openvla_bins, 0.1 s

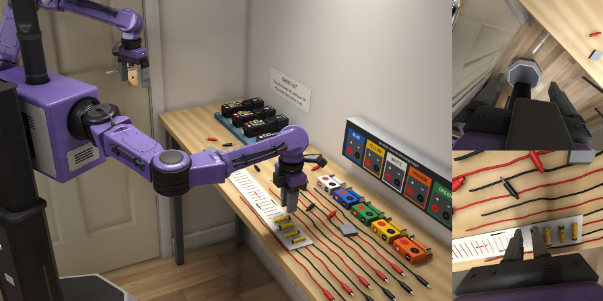R 177 154 1343, 2 87 50, 38 45 -81, 22. L -327 -250 1701, -2 88 48, 81 29 -50, 94. Base. Camera 823, 1 -88 -48

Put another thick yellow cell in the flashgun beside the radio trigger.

128 128 128 127 128 129 59 128 128 128 128 128 128 255 128 128 128
